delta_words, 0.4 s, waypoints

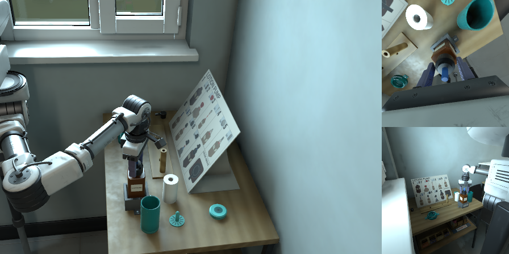R -102 878 963, -1 100 0, -22 0 -97, 53. Base. Camera 1034, 5 59 81, 100 -8 0

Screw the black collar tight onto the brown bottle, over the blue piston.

R right 0 ccw 3 close 18
